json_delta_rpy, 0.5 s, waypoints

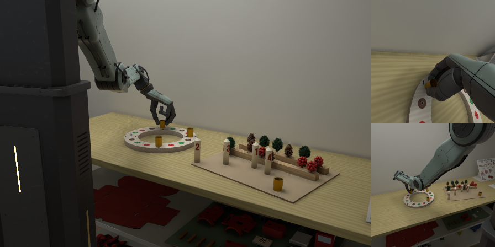R 778 -5 56, 0 0 -100, 41 -91 0, 20, tips 20 36 149, 31 75 150, 9 76 149, -14 51 68. Base. Camera -813 -559 506, 93 26 -26, 27 -96 1

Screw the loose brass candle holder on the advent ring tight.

{"arm": {"position": {"x": -0.8, "y": 1.7, "z": 0.0}, "rotation": {"roll": 0.2, "pitch": 0.3, "yaw": 10.4}, "grip": 0.21, "thumb": {"thumb_x": 0.1, "thumb_y": -2.5, "thumb_z": 0.1}, "index": {"index_x": 0.2, "index_y": 2.8, "index_z": -0.2}, "middle": {"middle_x": 0.0, "middle_y": 2.5, "middle_z": -0.1}, "ring": {"ring_x": 0.0, "ring_y": -0.2, "ring_z": 0.4}}, "base": {"forward": 0.1, "left": 0.0, "turn_left": 0.0}}
